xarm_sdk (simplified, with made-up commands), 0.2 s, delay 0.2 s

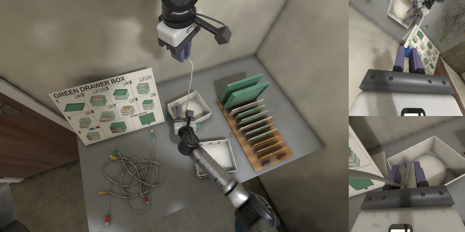R 538 77 102, 87 38 -32, 40 -92 0, 34. L 537 98 481, 8 -5 -100, -92 37 -9, 14. Base. Head 17 66. Camera 217 18 802, 39 12 -91, 29 -96 0
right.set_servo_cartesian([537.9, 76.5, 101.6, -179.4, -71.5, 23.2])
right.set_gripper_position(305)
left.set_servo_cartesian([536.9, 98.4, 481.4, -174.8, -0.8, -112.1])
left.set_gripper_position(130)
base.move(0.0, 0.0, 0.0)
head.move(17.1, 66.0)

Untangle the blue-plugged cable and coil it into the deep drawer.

right.set_servo_cartesian([514.2, 70.2, 151.1, -179.2, -71.5, 23.0])
right.set_gripper_position(766)
left.set_servo_cartesian([536.8, 98.3, 481.5, -174.8, -0.9, -111.6])
left.set_gripper_position(0)
base.move(0.1, -0.1, 0.0)
